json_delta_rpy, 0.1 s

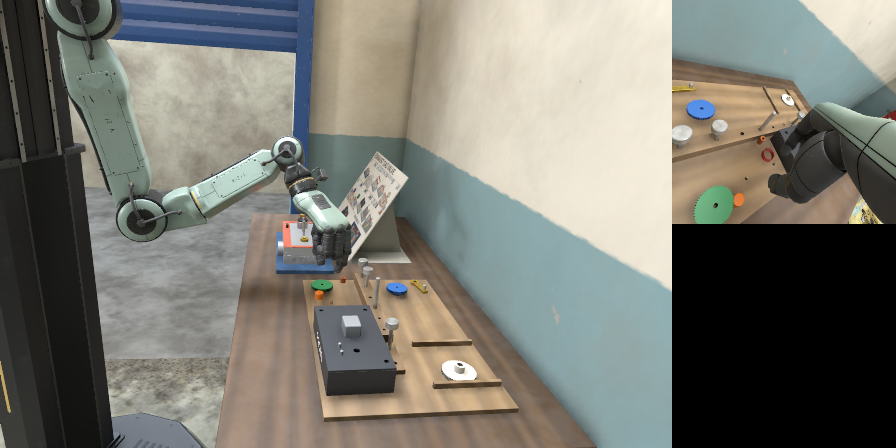R 537 148 925, 3 -1 -100, 85 -52 4, 19, tips 20 30 149, 20 83 150, 8 52 90, -13 48 80. Base. Camera 748 -782 1343, -20 92 -32, 97 23 7

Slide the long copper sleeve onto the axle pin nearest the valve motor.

{"arm": {"position": {"x": 13.1, "y": -24.2, "z": -0.1}, "rotation": {"roll": -0.1, "pitch": 0.2, "yaw": -5.2}}}
